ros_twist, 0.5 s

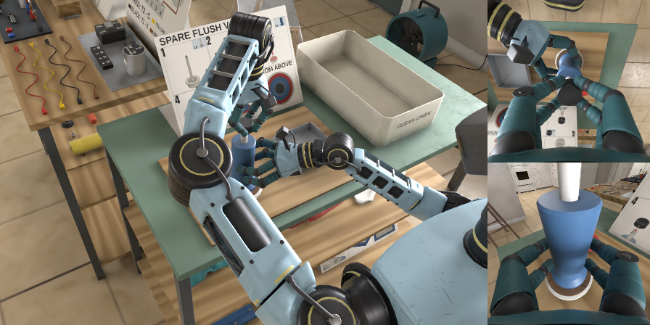R 555 117 916, 49 79 -36, 85 -53 1, 47, tips 19 -31 130, 19 33 131, -19 31 131, -19 -30 131. L 557 122 1042, 0 0 -100, -14 99 0, 10, tips 19 14 129, 19 -12 129, -19 -16 130, -19 18 130. Base. Camera -114 444 1676, 63 -30 -71, -41 -91 3

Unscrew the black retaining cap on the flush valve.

right_twist: {linear: {x: 0.000, y: 0.000, z: 0.000}, angular: {x: 0.00, y: 0.00, z: 0.00}}
right_gripper: {position: 0.032}
right_thumb: {thumb_x: 0.000, thumb_y: 0.000, thumb_z: 0.000}
right_index: {index_x: 0.000, index_y: 0.000, index_z: 0.000}
right_middle: {middle_x: 0.000, middle_y: 0.000, middle_z: 0.000}
right_ring: {ring_x: 0.000, ring_y: 0.000, ring_z: 0.000}
left_twist: {linear: {x: 0.000, y: -0.001, z: 0.000}, angular: {x: 0.01, y: 0.01, z: -0.32}}
left_gripper: {position: 0.040}
left_thumb: {thumb_x: 0.000, thumb_y: 0.035, thumb_z: 0.004}
left_index: {index_x: 0.000, index_y: -0.044, index_z: 0.006}
left_middle: {middle_x: 0.000, middle_y: -0.043, middle_z: 0.007}
left_ring: {ring_x: 0.000, ring_y: 0.046, ring_z: 0.009}
cmd_vel: {linear: {x: 0.000, y: 0.000}, angular: {z: 0.000}}
